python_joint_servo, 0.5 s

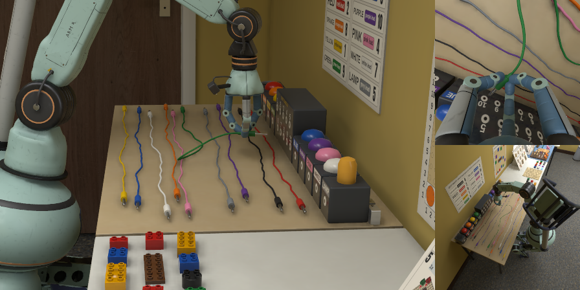R joints 33 6 102 9 59 -107, 401 -232 817, 1 -1 -100, 33 94 -1, 6, tips 0 -14 146, 7 7 144, -4 8 143. Torso joints 26. Base. Camera -372 -1710 1292, 41 86 -29, 90 -43 1
arm.servo_j([0.577, 0.112, 1.777, 0.149, 1.032, -1.868])
arm.gripper.move(0.006)
arm.move_thumb(0.000, -0.014, 0.146)
arm.move_index(0.007, 0.007, 0.144)
arm.move_middle(-0.004, 0.008, 0.143)
torso.move(0.026)
base.move(0.000, 0.000, 0.000)

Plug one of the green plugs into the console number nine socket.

arm.servo_j([0.491, 0.206, 1.712, 0.131, 0.984, -1.974])
arm.gripper.move(0.009)
arm.move_thumb(0.000, 0.008, 0.133)
arm.move_index(-0.013, -0.008, 0.127)
arm.move_middle(0.013, -0.007, 0.128)
